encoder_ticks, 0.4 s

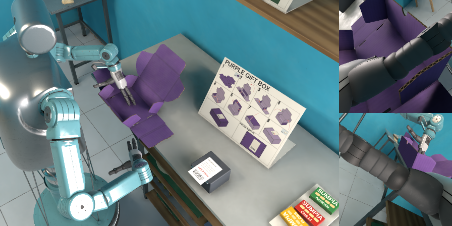R joints -21 43 2 110 93 -57 -81, 286 -255 765, 10 27 -96, 32 91 28, 96, tips 122 1 31, 27 143 97, 4 153 103. L joints 37 31 -45 107 52 -86 -29, 407 139 816, -4 29 -96, -19 94 29, 96, tips 122 -1 31, 27 -144 96, 5 -159 94. Torso joints 311. Base. Camera -55 -1107 2091, 35 57 -74, 85 -53 -1
1804,2537,2068,3299,3107,1397,1129,96,122,1,31,27,143,97,4,153,103,2465,2400,1532,3261,2641,1068,1714,96,122,-1,31,27,-144,96,5,-159,94,311,0,0,2048

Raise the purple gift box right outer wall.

1863,2422,2050,3093,3240,1348,886,96,122,0,31,27,143,97,4,156,99,2480,2384,1507,3236,2616,1033,1729,96,122,0,31,26,-141,99,3,-143,112,311,0,0,2048
